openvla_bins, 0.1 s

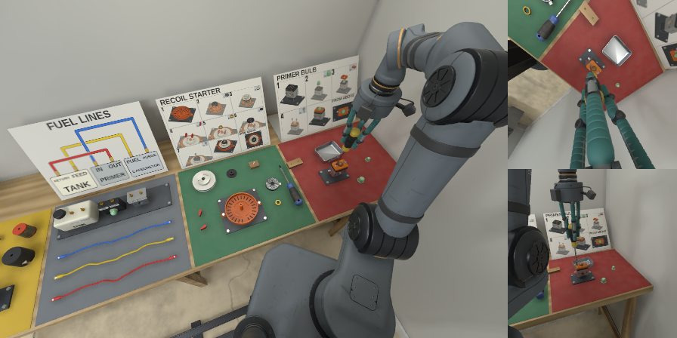R 324 -97 692, 0 54 84, -34 -79 51, 31. Camera 772, 0 -54 -84

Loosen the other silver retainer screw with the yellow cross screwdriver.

128 127 126 128 137 143 30
